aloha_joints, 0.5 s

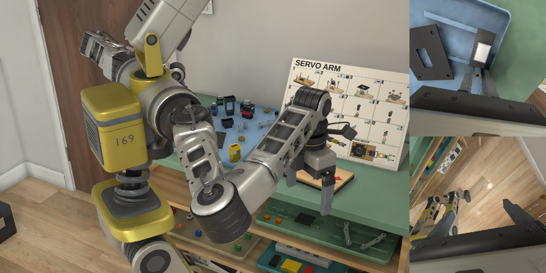R joints 98 110 -75 134 -76 109 -154, 220 -409 249, 0 0 -100, 0 -100 0, 110. L joints 80 97 -107 119 -103 66 -121, 279 428 36, 0 0 -100, -57 82 0, 21. Torso joints 414. Base. Camera -344 -1146 876, 37 81 -46, 90 -44 -6
[1.392, 1.688, -1.859, 2.076, -1.789, 1.157, -2.105, 0.19, 1.714, 1.919, -1.301, 2.331, -1.320, 1.894, -2.695, 1.00, 0.414, 0.000, 0.000, 0.000]

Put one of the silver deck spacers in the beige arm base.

[1.389, 1.686, -1.860, 2.074, -1.790, 1.154, -2.104, 0.00, 1.714, 1.920, -1.301, 2.332, -1.320, 1.895, -2.695, 1.00, 0.414, 0.000, 0.000, 0.000]
